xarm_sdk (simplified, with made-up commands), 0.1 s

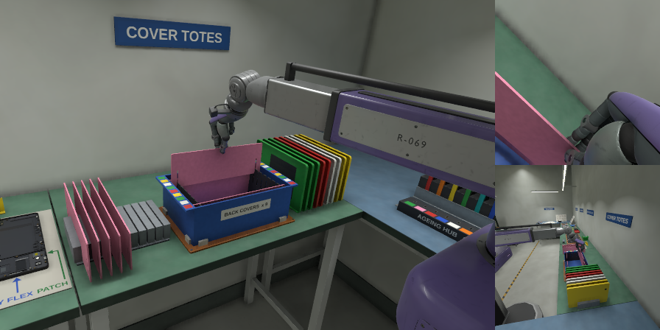R 779 94 195, 0 -12 -99, 100 -1 0, 0, tips 14 41 122, 23 54 121, 6 54 123, -8 28 65, -17 31 57. Base. Camera -21 591 539, 74 -55 -38, -57 -82 9
arm.set_servo_cartesian([779.4, 93.6, 194.7, -179.8, 6.7, 89.6])
arm.set_gripper_position(0)
arm.move_thumb(14.5, 41.2, 122.0)
arm.move_index(23.0, 54.3, 121.0)
arm.move_middle(6.5, 54.1, 123.0)
arm.move_ring(-7.9, 27.7, 64.8)
arm.move_little(-17.1, 31.2, 56.6)
base.move(0.0, 0.0, 0.0)

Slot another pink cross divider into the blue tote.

arm.set_servo_cartesian([779.0, 94.3, 182.1, -179.8, 6.7, 89.6])
arm.move_thumb(16.8, 58.2, 114.3)
arm.move_index(21.5, 47.6, 119.2)
arm.move_middle(5.5, 44.8, 118.4)
arm.move_ring(-7.9, 27.7, 63.9)
arm.move_little(-16.8, 31.4, 57.1)
